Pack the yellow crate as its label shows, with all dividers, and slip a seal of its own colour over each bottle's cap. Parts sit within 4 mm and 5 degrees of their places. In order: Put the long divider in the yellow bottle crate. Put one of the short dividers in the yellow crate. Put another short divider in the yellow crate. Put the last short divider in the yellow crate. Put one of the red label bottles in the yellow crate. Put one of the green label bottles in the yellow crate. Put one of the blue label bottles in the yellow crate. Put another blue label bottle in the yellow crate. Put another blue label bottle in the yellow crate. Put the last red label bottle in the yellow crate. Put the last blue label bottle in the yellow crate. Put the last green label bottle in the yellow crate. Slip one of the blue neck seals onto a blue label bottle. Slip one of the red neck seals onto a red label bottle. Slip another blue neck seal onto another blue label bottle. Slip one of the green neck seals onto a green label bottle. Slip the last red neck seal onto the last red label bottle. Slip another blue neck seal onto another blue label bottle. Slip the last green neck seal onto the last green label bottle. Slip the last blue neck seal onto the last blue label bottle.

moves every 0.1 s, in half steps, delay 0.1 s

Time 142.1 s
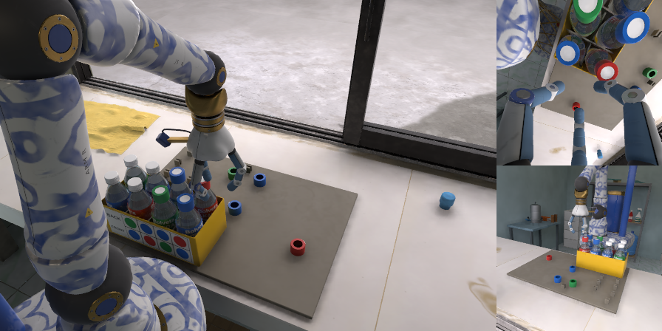C539 R480636400498600499552502585052t500466646i529517646m471517646e448531339

R599540490501508496500
R593546488501508496500e570520523
R591552490501510498500e575524522
R586560490501510498500
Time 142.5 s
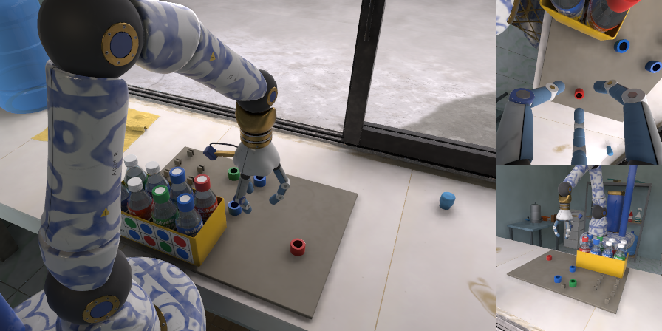C539 R504646397498600499559501581052t500466646i529517646m471517646e466536346

R578570492501508496500
R562578494501506496500
R547582495501506498500
R529570500501506498500
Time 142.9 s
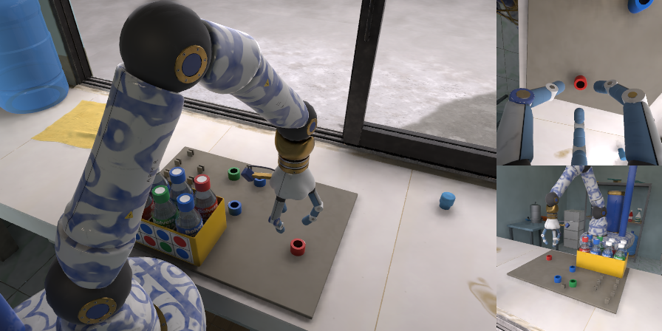C539 R518659395499600500563501578052t500466646i529517646m471517646e478542351

R513552500501504498500
R502528501
hold
hold
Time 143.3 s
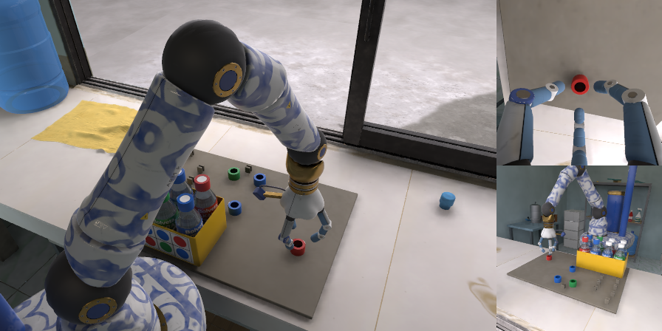C539 R522671395499600500565501576052t500466646i529517646m471517646e485548355

hold
R500516500t500504500i496498500m503498500
R500534500
R500542500t500504500i496498500
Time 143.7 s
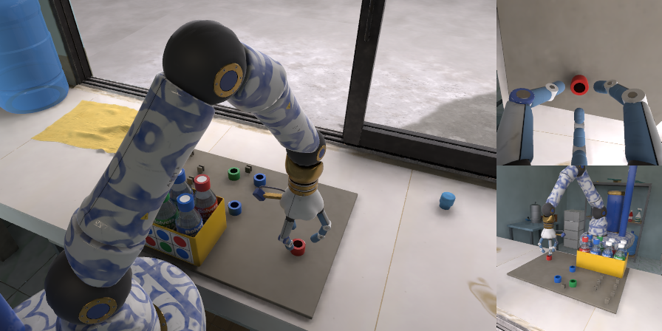C539 R522674395499600500565501576049t500468646i528516646m472516646e487550356

R498540499t500504500i496498500m503498500
R498526501t500504500i496498500m503498500
R500512500t500504500i496498500
R500504500t500504500i496498500m503498500
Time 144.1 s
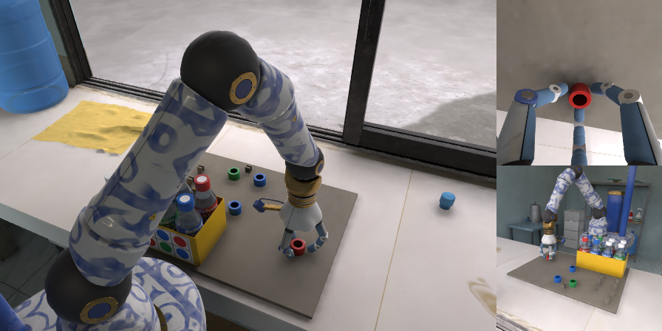C539 R522681395499600500565501576039t500473646i523514646m475514646e490553359

Rt500504500i496498500m503498500
R500500500t500504500i496497500
Rt500501500i499499500m500501500
Rt500503499i496497498m504498499
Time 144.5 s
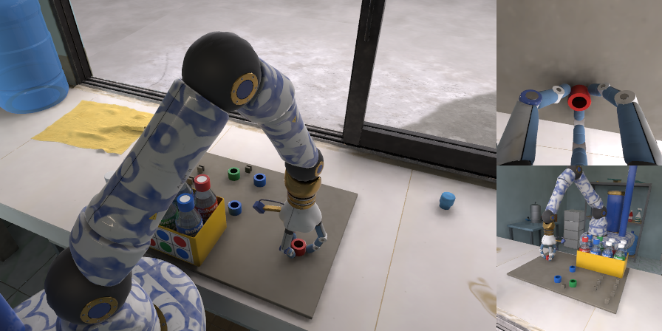C539 R522681395499600500565500576033t500476647i520512647m477513646e490553359

R500496500t500506497i491495496m509495497
R500490500i493496496m508495497
R498476499t500505498i493496497m507496497
R496460501
